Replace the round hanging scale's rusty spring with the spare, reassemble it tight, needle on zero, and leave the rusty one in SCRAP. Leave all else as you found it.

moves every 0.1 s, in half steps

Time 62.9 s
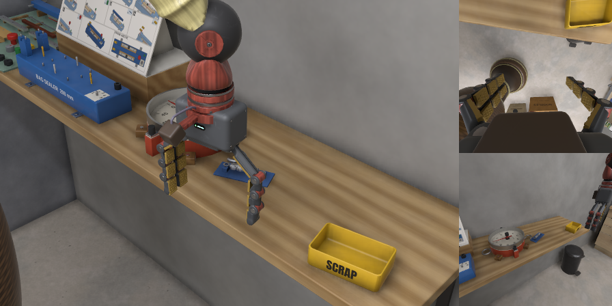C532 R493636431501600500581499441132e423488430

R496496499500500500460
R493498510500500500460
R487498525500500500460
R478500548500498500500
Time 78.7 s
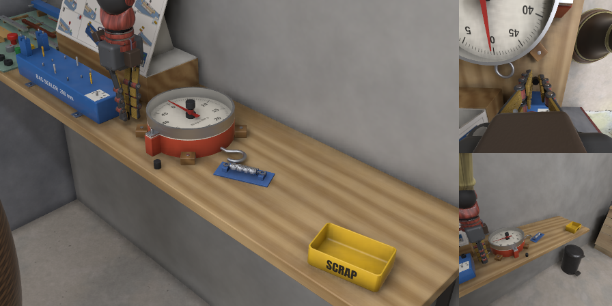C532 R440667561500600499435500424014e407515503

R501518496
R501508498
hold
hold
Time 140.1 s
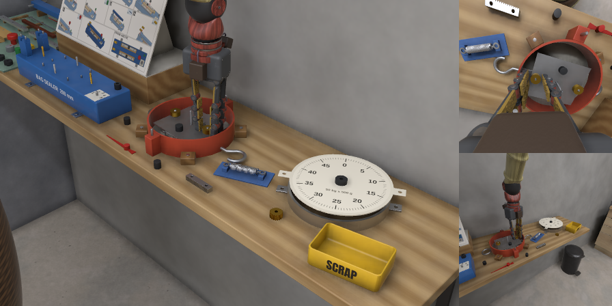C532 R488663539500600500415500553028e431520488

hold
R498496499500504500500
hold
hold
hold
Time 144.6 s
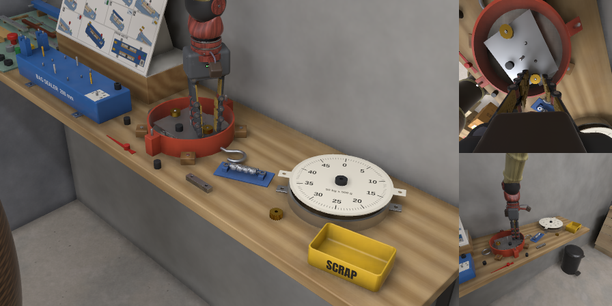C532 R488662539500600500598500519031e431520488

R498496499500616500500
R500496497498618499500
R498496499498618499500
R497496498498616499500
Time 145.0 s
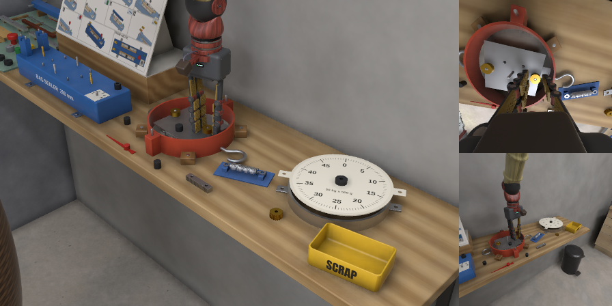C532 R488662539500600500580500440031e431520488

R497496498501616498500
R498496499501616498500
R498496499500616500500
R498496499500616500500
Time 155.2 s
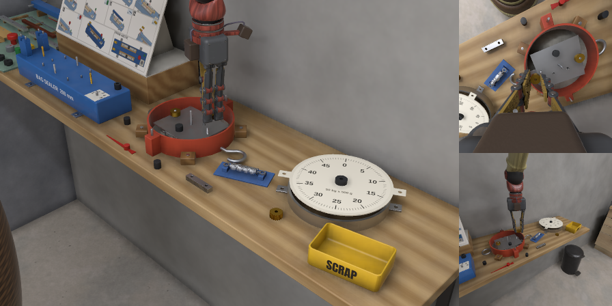C532 R490651533500600500461500592022e428513483

R538480407500540500500
R541490399500548500500
R542496395497552500500
R542498395497552500500
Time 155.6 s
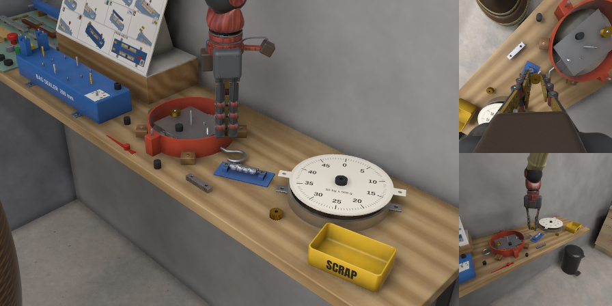C532 R499649512500600501494499600022e432509472

R541498397498552499500
R538504400498552499500
R535522408498552499500
R531544417498548499500
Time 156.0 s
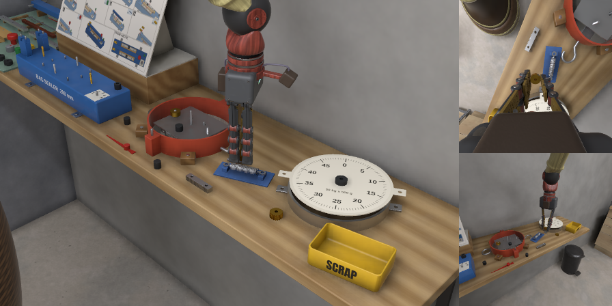C532 R507653492500600501531499595022e437509462

R521562442498540499500
R511568466498530499500
R502562487498518499500
R498546496498508499500
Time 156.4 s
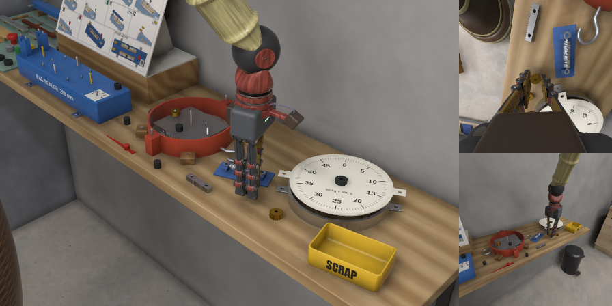C532 R510666485499600500548500588022e444518460

R497528498
R496516499
R496506499
R497500500
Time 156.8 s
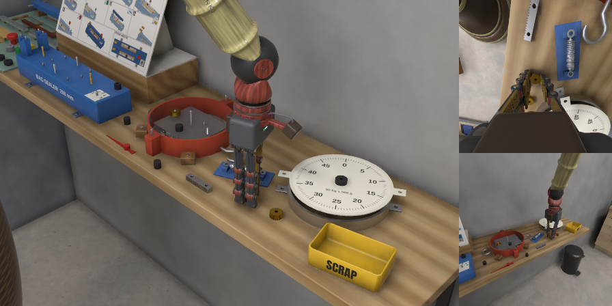C532 R510670485500600500549500587022e446521461

hold
Re512500504
hold
hold
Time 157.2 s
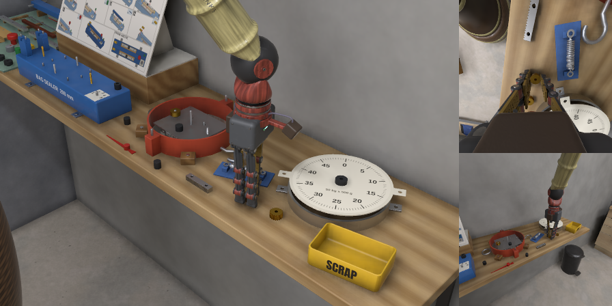C532 R510670485500600500549500587022e447520461

R498498499500500500510
R498498499500500500509
hold
hold
hold
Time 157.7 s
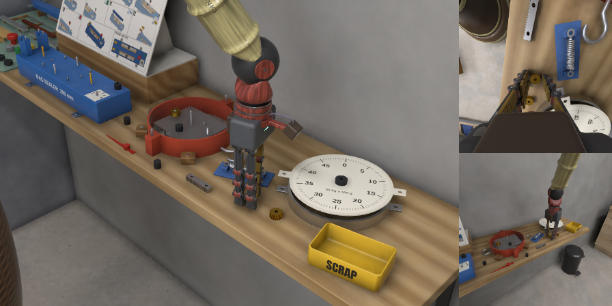C532 R510670485500600500549500587033e447521461

R496496499
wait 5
R497496500
hold
hold
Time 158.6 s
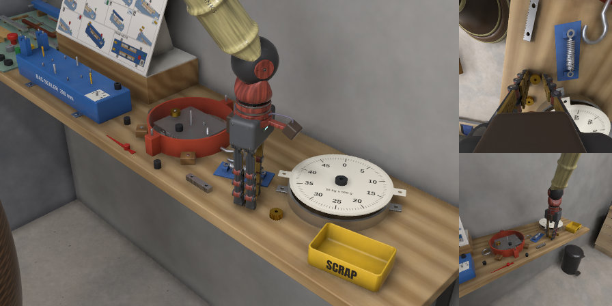C532 R510670485500600500549500587032e447521461

R496478499
R494458501501504498500
R493432510501524498500
R487420518500550500500
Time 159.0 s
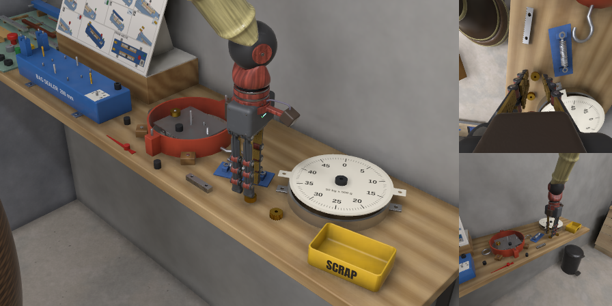C532 R509661487500600500558499582032e443516460

R481426531499576502500
R475446539499594502500
R470466547499604502500
R469478551498608499500
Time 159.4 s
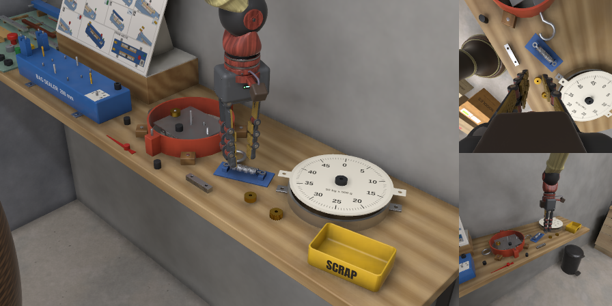C532 R504651495500600500596500528032e437509462

R468486553498608499500
R465492554500606500500
R467494555500606500500
R466496552500608500500
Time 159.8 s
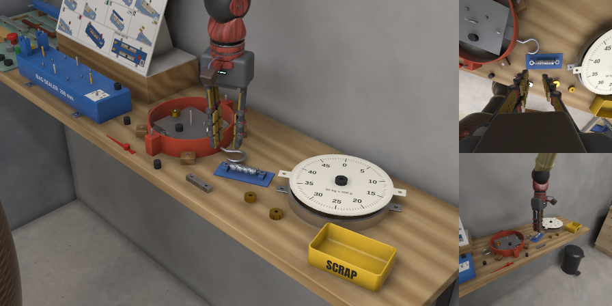C532 R498650507500600499589500454032e433508468

R467496555500608500500
R467496555500608500500
R467496555500606500500
R465498554501606498500
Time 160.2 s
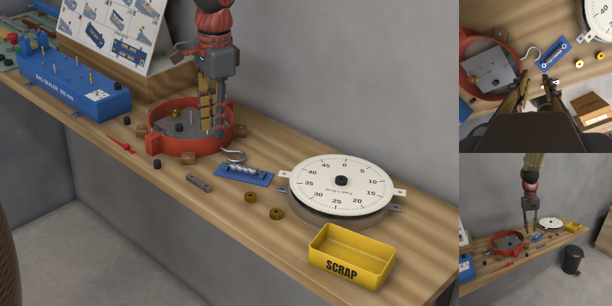C532 R492650518500600499533499406032e430508474

R465498554501608498500
R466496552500608500500
R468496553500606500500
R467498555500606500500
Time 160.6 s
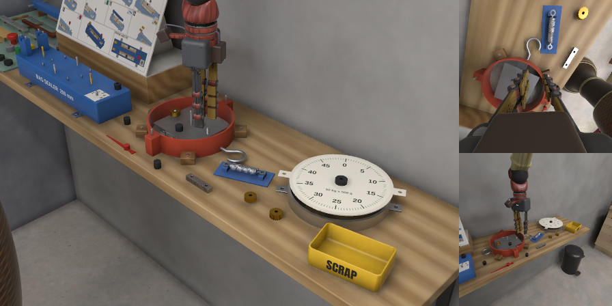C532 R485651529500600499459499409032e427509480

R467498555501608498500
R467494555501608498500
R466494552501608498500
R468496553500606500500
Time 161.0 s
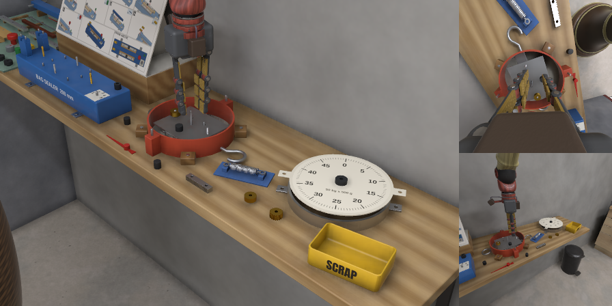C532 R479650541500600500407500462032e423510486

R467498555500606500500
R467498558501604498500
R464500558501592498500
R463502557502572501500
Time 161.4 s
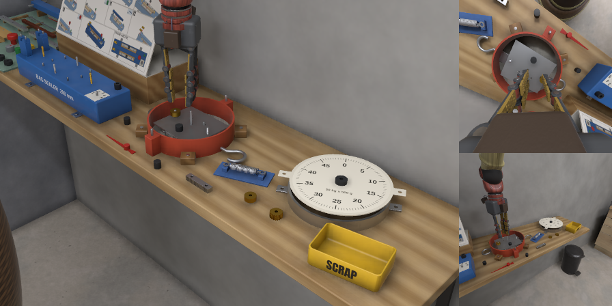C532 R472651553500600500404500529032e420512492

R471506545502544501500
R481510531500520500500
R492516514
R499518502
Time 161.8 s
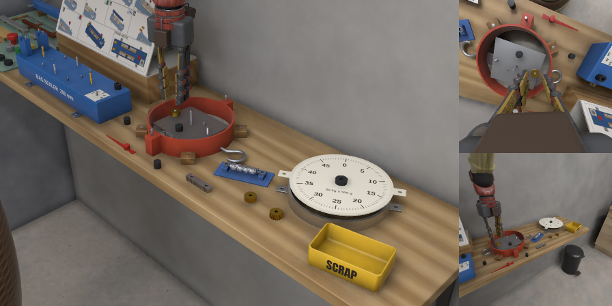C532 R468654559500600499409500542032e418515497

R501510496503500500500
hold
hold
hold
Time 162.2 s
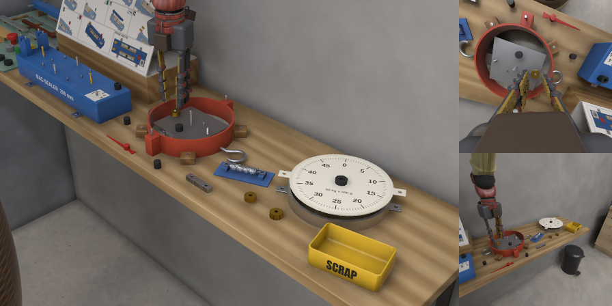C532 R468655559500600500409500543032e419516497

hold
hold
R502498497
hold
hold
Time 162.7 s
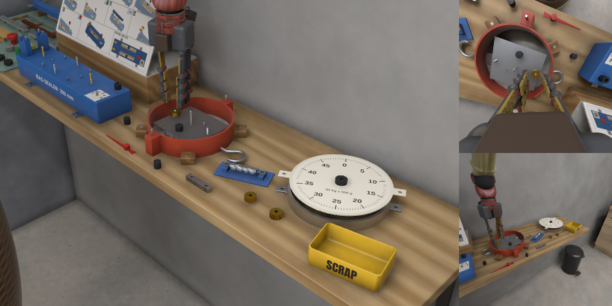C532 R469655559500600500409500542032e419516497

hold
R500510497
R500522497
R501528496
R501524498
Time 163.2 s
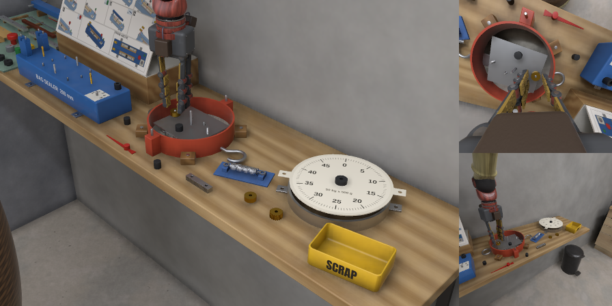C532 R469659559500600500409500542032e420519498

R500518497
R500512497
R500506497
hold
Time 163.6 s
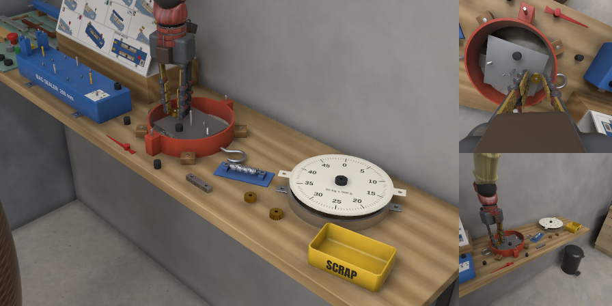C532 R469663559500600500409500542032e421521499

hold
R500496497500500500482
hold
hold
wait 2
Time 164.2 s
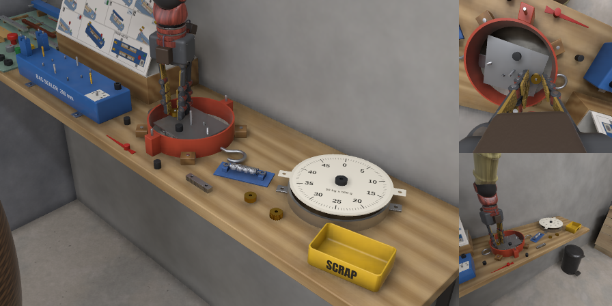C532 R469663559500600500409500542026e421521499

hold
hold
hold
hold
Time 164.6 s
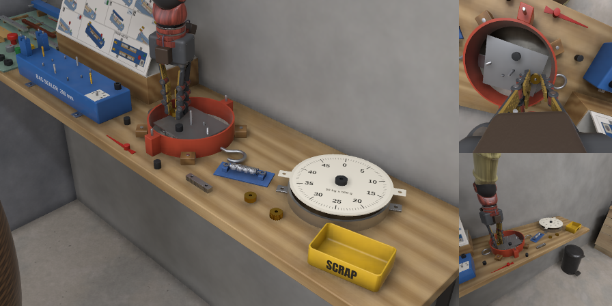C532 R468663559500600500409500542022e421521499

hold
R501496498500484500500
R501496498500464500500
R501496498500432500500
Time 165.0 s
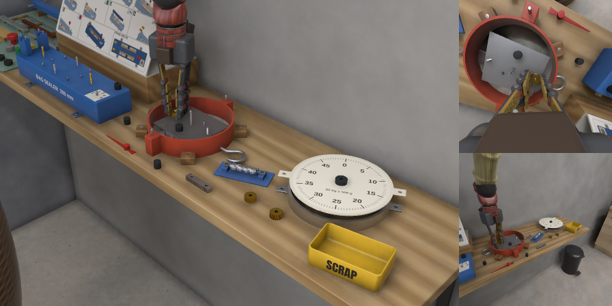C532 R468663559500600500405500532022e421521499

R501496498502404501500
R501496498502388501500
R501496498502386501500
R500496497502386501500
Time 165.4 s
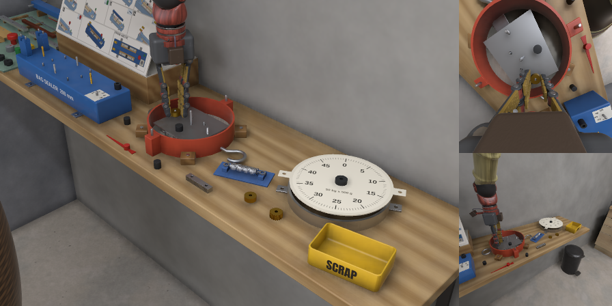C532 R468663559500600500408500461022e421521499

R500496497502386501500
R500496497502386501500
R500496497500386500500
R500496497500386500500
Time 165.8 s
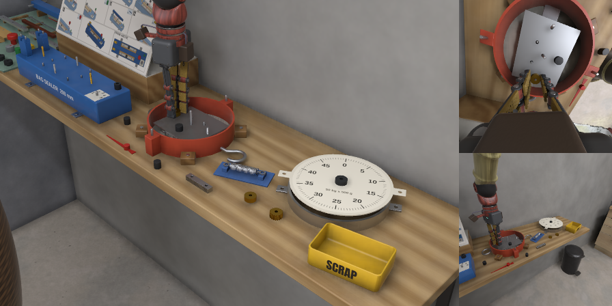C532 R468663559500600500465500406022e420521499

R500496497499386502500
R500496497499386502500
R500496497500386503500
R500496497502386501500
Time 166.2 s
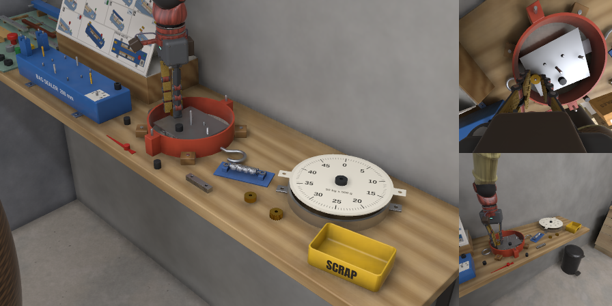C532 R468663559500600500543500410022e420521499

R500496497500386500500
R500496497500386500500
R500496497502386501500
R500496497502386501500
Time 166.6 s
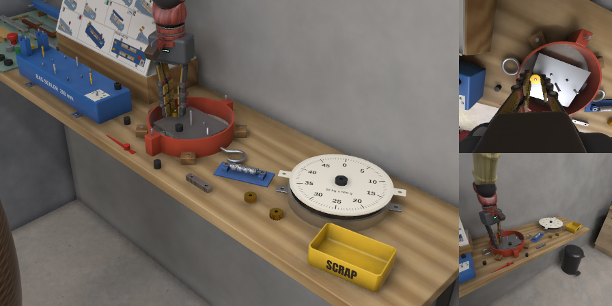C532 R468663559500600500595500469022e420521499

R501496496499386502500
R501496496499386502500
R501496496499386502500
R501496496502386501500
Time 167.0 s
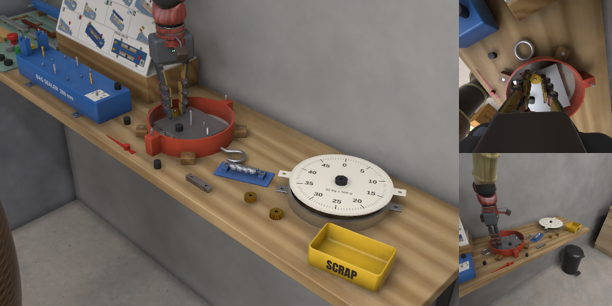C532 R468663559501600500588500547022e420521499

R501496496500386503500
R501496496499386502500
R501496496500386500500
R502498497500386500500
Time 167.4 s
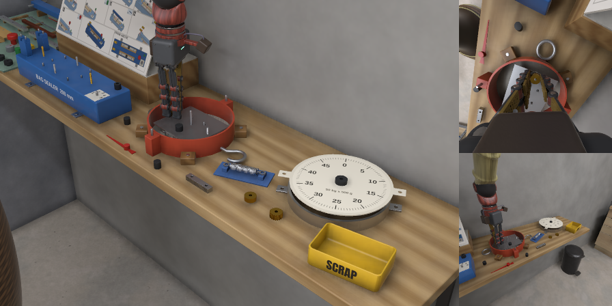C532 R468663559500600500527500596022e420521499

R502498497500386500510
R502498497500386500500
R502498497500394500500
R501498498500432500500
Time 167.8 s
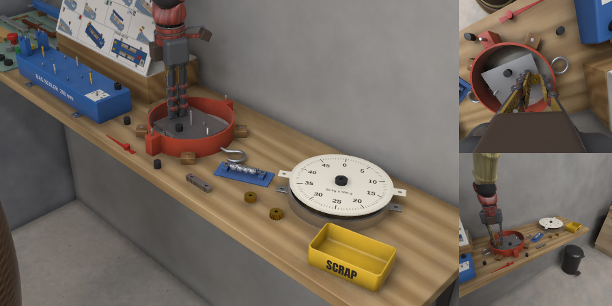C532 R468663559500600500450500587022e420521499

R501498498500480500500
R500496497500540500500
R500496497500588500500
R500496497500612500500
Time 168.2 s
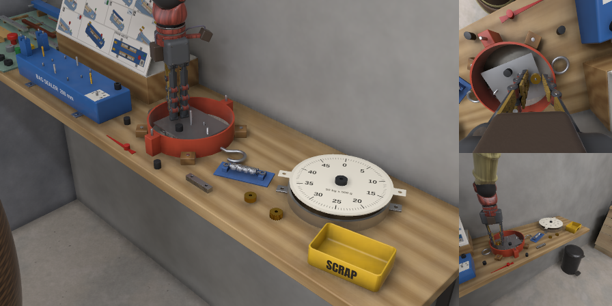C532 R469663559500600500467500594032e420521499

R500496497500616500500
R500496497500616500500
R500496497500618500500
R500496497498618499500
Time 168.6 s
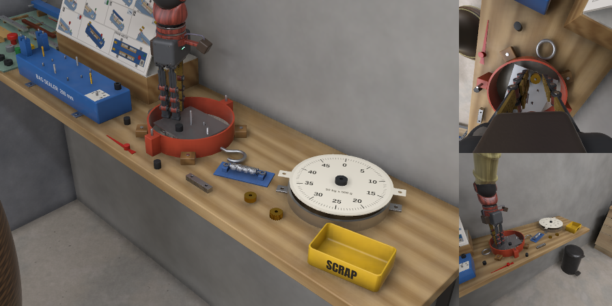C532 R468663559500600500547500588032e421521499

R500496497498616499500
R500498497498616499500
R500498497500616500500
R500496497501616498500
